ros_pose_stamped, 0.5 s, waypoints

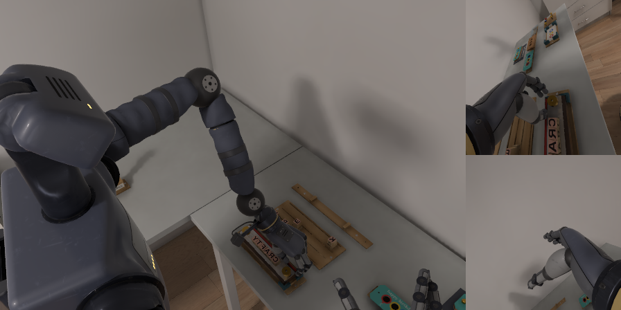R 419 -277 1305, 50 87 3, 85 -50 20, 96, tips 15 -12 123, 21 106 124, 4 106 125, -13 107 122, -28 104 102. L 455 55 870, 5 -5 -100, -52 85 -6, 30, tips 3 -25 123, 24 -70 125, 6 -70 126, -10 -41 65, -21 -39 59. Camera 145 -516 1878, 24 70 -67, 90 -42 -12
right_pose: {position: {x: 0.4194, y: -0.2769, z: 1.3046}, orientation: {x: -0.565, y: -0.405, z: -0.655, w: 0.297}}
right_gripper: {position: 0.0960}
right_thumb: {thumb_x: 0.0149, thumb_y: -0.0120, thumb_z: 0.1231}
right_index: {index_x: 0.0211, index_y: 0.1056, index_z: 0.1242}
right_middle: {middle_x: 0.0039, middle_y: 0.1063, middle_z: 0.1253}
right_ring: {ring_x: -0.0125, ring_y: 0.1067, ring_z: 0.1216}
right_little: {little_x: -0.0281, little_y: 0.1044, little_z: 0.1022}
left_pose: {position: {x: 0.4547, y: 0.0555, z: 0.8698}, orientation: {x: -0.273, y: 0.961, z: -0.029, w: 0.016}}
left_gripper: {position: 0.0301}
left_thumb: {thumb_x: 0.0028, thumb_y: -0.0251, thumb_z: 0.1227}
left_index: {index_x: 0.0236, index_y: -0.0703, index_z: 0.1252}
left_middle: {middle_x: 0.0063, middle_y: -0.0701, middle_z: 0.1256}
left_ring: {ring_x: -0.0098, ring_y: -0.0406, ring_z: 0.0655}
left_little: {little_x: -0.0215, little_y: -0.0385, little_z: 0.0589}

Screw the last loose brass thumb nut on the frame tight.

right_pose: {position: {x: 0.4175, y: -0.2767, z: 1.3052}, orientation: {x: -0.564, y: -0.406, z: -0.654, w: 0.297}}
left_pose: {position: {x: 0.4426, y: 0.0532, z: 0.8663}, orientation: {x: -0.637, y: 0.770, z: -0.020, w: 0.015}}
left_gripper: {position: 0.0317}
left_thumb: {thumb_x: 0.0263, thumb_y: -0.0240, thumb_z: 0.1244}
left_index: {index_x: 0.0235, index_y: -0.0704, index_z: 0.1252}
left_middle: {middle_x: 0.0063, middle_y: -0.0700, middle_z: 0.1256}
left_ring: {ring_x: -0.0099, ring_y: -0.0411, ring_z: 0.0644}
left_little: {little_x: -0.0210, little_y: -0.0386, little_z: 0.0584}
